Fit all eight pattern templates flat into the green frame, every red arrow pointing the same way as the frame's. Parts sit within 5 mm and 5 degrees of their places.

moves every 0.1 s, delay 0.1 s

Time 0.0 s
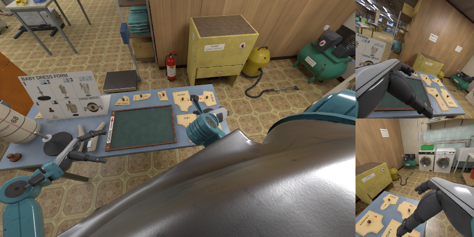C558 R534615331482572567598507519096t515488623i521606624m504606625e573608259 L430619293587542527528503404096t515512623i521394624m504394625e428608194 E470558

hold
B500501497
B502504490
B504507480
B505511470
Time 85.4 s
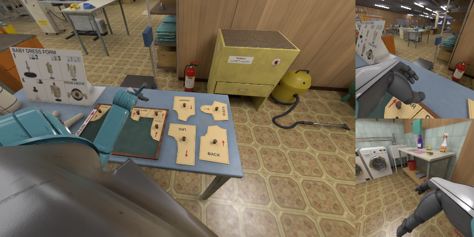C550 R598619228553575540555506416096t515488623i521606624m504606625e528607169 L457616382545574549573500432036t515479625i522428626m504428625e427608279 E538550

L531499508500528500500e473481523
L532500508500528499500
L534500508500529499500
L535499509500529500500
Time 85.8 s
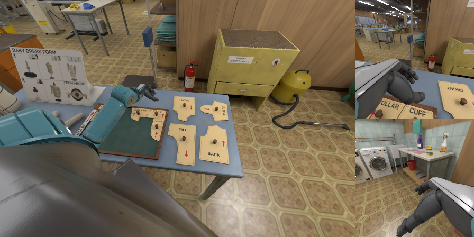C550 R598619228553575540555506416096t515488623i521606624m504606625e528607169 L472616384562575525538500407036t515479625i522428626m504428625e416601287 E538550

L536500509500528500500
L536501509500527499500
L537502510500527499500
L539504511500526500500
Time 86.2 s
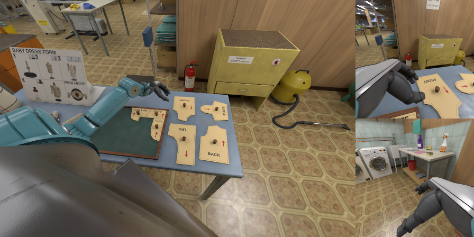C550 R598619228553575540555506416096t515488623i521606624m504606625e528607169 L489617385567574497496500400036t515479625i522428626m504428625e414591303 E538550

L538509511500525500500
L537514509500523500500
L529517507501519500500
L517519504501513500500
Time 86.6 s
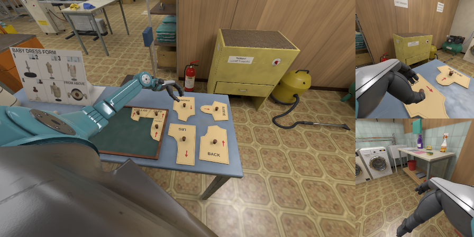C550 R598619228553575540555506416096t515488623i521606624m504606625e528607169 L506621388561574472459499409036t515479625i522428626m504428625e428587318 E538550

L508517502500508500500
L502512501
L500506501
hold
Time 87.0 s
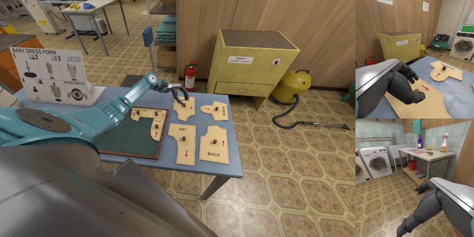C550 R598619228553575540555506416096t515488623i521606624m504606625e528607169 L510628389556574464446500416036t515479625i522428626m504428625e438587322 E538550

hold
L500500500
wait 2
L500506500t500496500i500503500m500503500
L500511500t500494500i500506500m500505500
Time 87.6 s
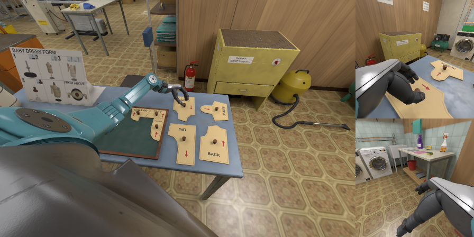C550 R598619228553575540555506416096t515488623i521606624m504606625e528607169 L510628389556574464447500415036t515479625i522428626m504428625e438587322 E538550

L500513499m500505500
L499512500501500500500t500495500i500506500m500505500
L500509500t500495500i500506500m500505500
L500505500i500506500m500505500
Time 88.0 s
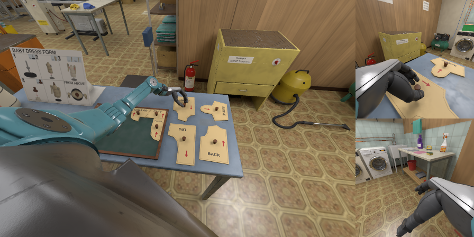C550 R598619228553575540555506416096t515488623i521606624m504606625e528607169 L510634389556575465447500415025t515473625i521434626m504433625e440589321 E538550

L500501500t500496500i500506500m500505500
L500500500t500495500i500506500m500505500
Lt500495500i500502500m500505500
L500501500t499500500m500505500
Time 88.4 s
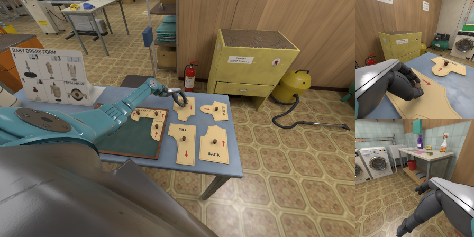C550 R598619228553575540555506416096t515488623i521606624m504606625e528607169 L510635389557575465447501415014t515468625i522440626m504439625e441589321 E538550

Lm500505500
Lt500498499i499503499m500501500
Lt500492498i499506498
L500500500t501490498m500500499
L500499500m500501499
L500497500t500493498
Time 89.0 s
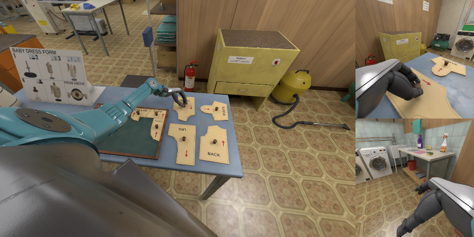C550 R598619228553575540555506416096t515488623i521606624m504606625e528607169 L510635389557575465447500415011t515468625i521441626m504442625e441589321 E538550

L500492500
L500488500t500495499i500505499
L500487500
L500486500t501494499
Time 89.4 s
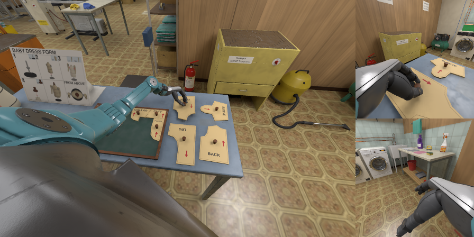C550 R598619228553575540555506416096t515488623i521606624m504606625e528607169 L510632389556575465447500415011t515467625i521441626m504442625e440588321 E538550

L499488500
L500492500t502493498
Li499505498
L500499500
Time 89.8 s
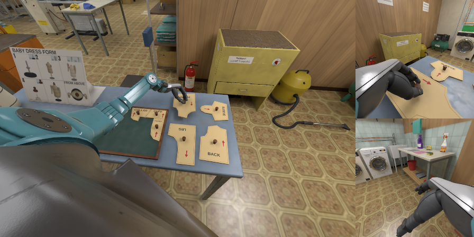C550 R598619228553575540555506416096t515488623i521606624m504606625e528607169 L510627389556575465447500415011t515467625i522441626m504442625e438587322 E538550

hold
hold
L500494500
L500489500
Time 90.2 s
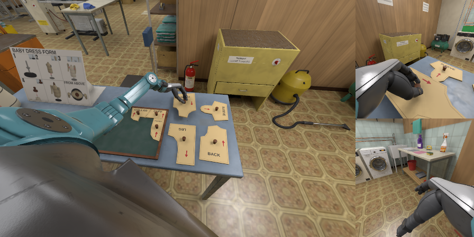C550 R598619228553575540555506416096t515488623i521606624m504606625e528607169 L510627389556575465447500415010t515467625i521441626m504442625e438587322 E538550

L500487500
L500487500
L500490500
L500494500
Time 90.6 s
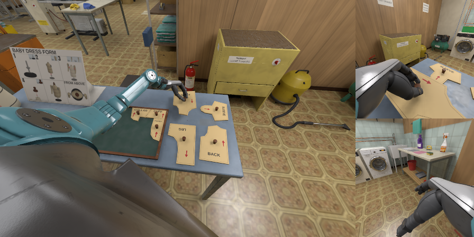C550 R598619228553575540555506416096t515488623i521606624m504606625e528607169 L510622389556575465447500415010t515467625i521441626m504442625e436586322 E538550

hold
hold
hold
B501498503
B503491513
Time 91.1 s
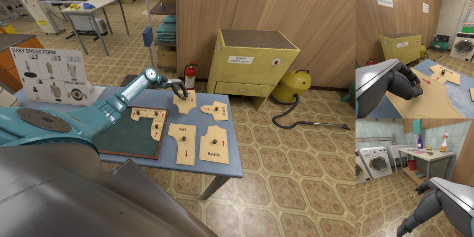C550 R598619228553575540555506416096t515488623i521606624m504606625e528607169 L510620389556575465447500415010t515467625i521441626m504442625e436586322 E538550

B506481527
B509471541
B512463552
B515458560
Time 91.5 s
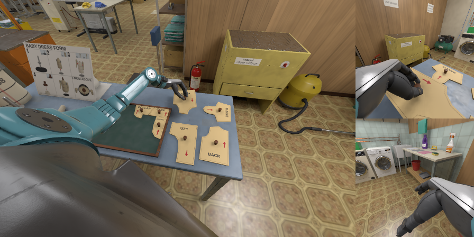C551 R598619228553575540554506416096t515488623i521606624m504606625e528607169 L510620389557575465447500415010t515467625i521441626m504442625e436586322 E538550

B517454566
B518451570
B518451571
L500499500 B517453568
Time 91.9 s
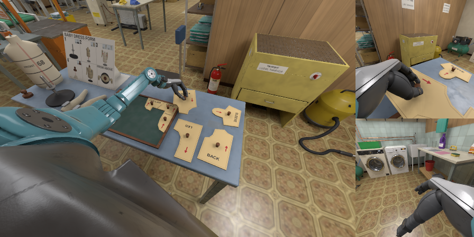C550 R598619228553575540554506416096t515488623i521606624m504606625e528607169 L510620389557575465447500415010t515467625i521441626m504442625e436586322 E538550

B515457562
B513463554
B510470544
B507478532
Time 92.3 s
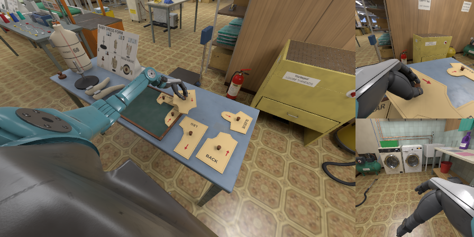C550 R598619228553575540554506416096t515488623i521606624m504606625e528607170 L510620389557575465447501415010t515467625i521441626m504442625e435586323 E538550

B504488518
hold
hold
hold
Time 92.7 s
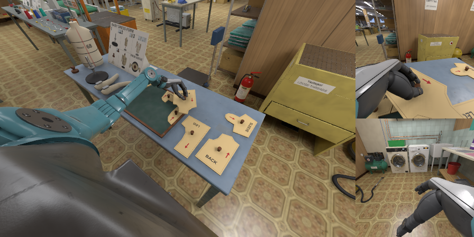C550 R598619228553575540555506416096t515488623i521606624m504606625e528607169 L510620389557575465447500415010t515467625i521441626m504442625e435586323 E538550

hold
hold
hold
L494495501500496500500
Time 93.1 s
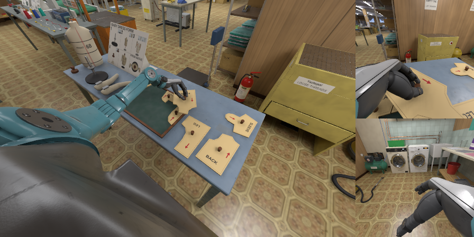C550 R598619228553575540555506416096t515488623i521606624m504606625e528607169 L510620389556575465447500415010t515467625i521441626m504442625e435586322 E538550

L486490502500490501500
L476490503501484502500
L469492504501479503500
L467494505501476503500t500493498m500502499
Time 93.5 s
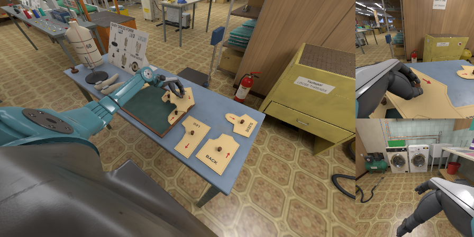C550 R598619228553575540555506416096t515488623i521606624m504606625e528607169 L504617390559576473459500409010t515467625i521441626m504442625e428586319 E538550

L467496504500474503500
L469498504500473504500
L470498504500473504500
L471499504499472503500
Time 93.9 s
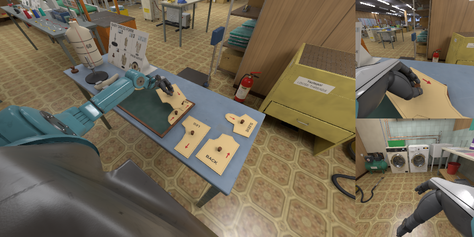C550 R598619228553575540555506416096t515488623i521606624m504606625e528607169 L490616393561579498496500400010t515467625i521441626m504442625e415585312 E538550

L471499505499472502500
L472500504499472501500
L473501504499471500500
L474502504500471500500
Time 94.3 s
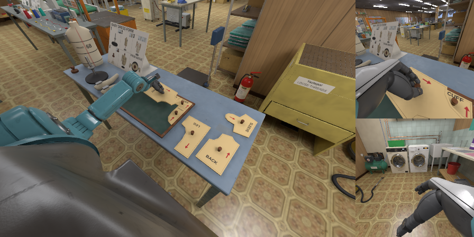C550 R598619228553575540555506416096t515488623i521606624m504606625e528607169 L477615395554581521537500407010t515467625i521441626m504442625e416591305 E538550

L474501504500472501500
L475501504499472501500
L475501504499471500500
L475502504499471500500
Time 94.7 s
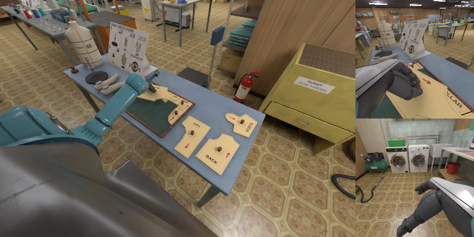C550 R598619228553575540555506416096t515488623i521606624m504606625e528607169 L465615398541581542572500430010t515467625i521441626m504442625e423597303 E538550

L474502505499472500500
L474502505499472500500
L474503506499472500500e520498514
L474504506499472500500e519495516
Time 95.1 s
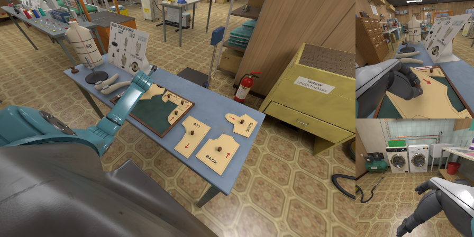C550 R598619228553575540555506416096t515488623i521606624m504606625e528607169 L452615401520581555594499466010t515467625i521441626m504442625e432600305 E538550

L472504507499472500500e520493517
L471506507499473500500e519491518
L470509507500473501500e517489519
L472515507500475501500
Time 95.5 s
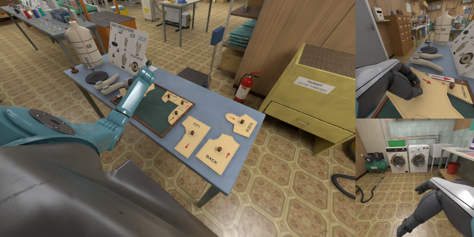C550 R598619228553575540555506416096t515488623i521606624m504606625e528607169 L439617404497581558600499507010t515467625i521441626m504442625e440597312 E538550

L478520506499479500500
L488522503499488500500
L497521500500495500500
L500515499
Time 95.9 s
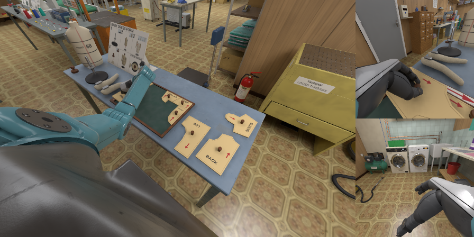C551 R598619228553575540555506416096t515488623i521606624m504606625e528607169 L429625406479582554593500536010t515467625i521441626m504442625e446592319 E538550

L501508500
L500503500
hold
hold
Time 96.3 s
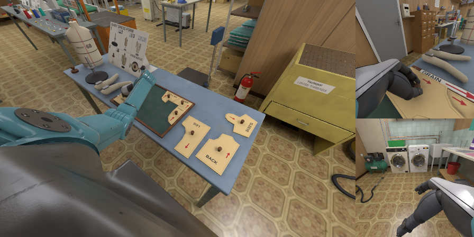C550 R598619228553575540555506416096t515488623i521606624m504606625e528607169 L429629406479581554593499538010t515467625i521441626m504442625e447592319 E538550

L501501501500499499500
L502502501500498498500
L502503501
L500504500
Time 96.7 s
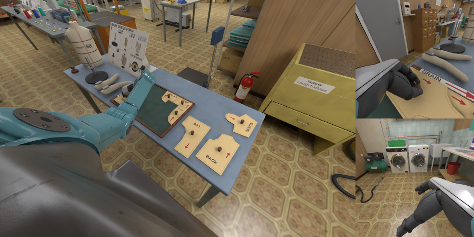C550 R598619228553575540555506416096t515488623i521606624m504606625e528607169 L429630406479582554592498539010t515467625i521441626m504442625e448592320 E538550

L500504500
L500505500
L500504500
L499503500
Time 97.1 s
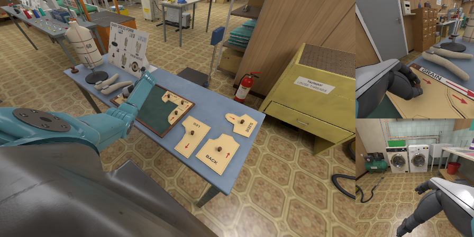C550 R598619228553575540555506416096t515488623i521606624m504606625e528607169 L429632406479582554592498539010t515467625i521441626m504442625e449592320 E538550

L497502500
L496501501t502493498
L497501501
hold
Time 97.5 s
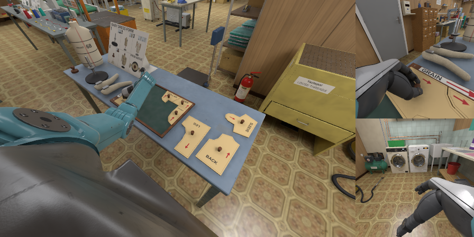C550 R598619228553575540555506416096t515488623i521606624m504606625e528607169 L428633407479582554592498539010t515467625i521441626m504442625e448592320 E538550

L499500500
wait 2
Lt501496499i500502499m500501499
Lt500499500i500499500m500500501
Lt500501500m500499500
Lt500502500i500498500m500498500
Lt500502500i500498500m500497500
Lt500502500i500497500m500497500
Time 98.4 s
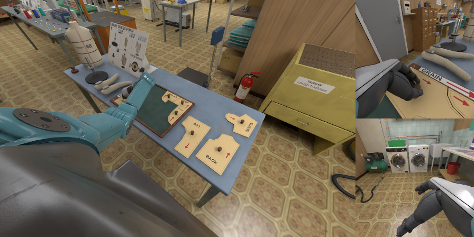C550 R598619228553575540555506416096t515488623i521606624m504606625e528607169 L428633407479582554592498539014t515470625i521440626m504441625e448592320 E538550

Lt501507500i500491500m500491500
Lt501510500i500489500m500489500
Lt500507500
hold
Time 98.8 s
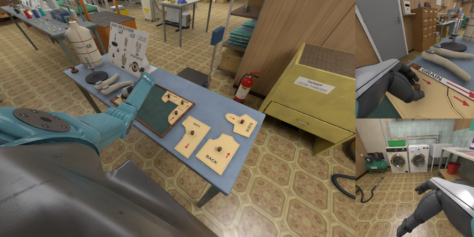C550 R598619228553575540555506416096t515488623i521606624m504606625e528607169 L428633407479582554592498539031t515477625i521431626m504431625e448592320 E538550

hold
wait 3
L500499500
hold
L500498500
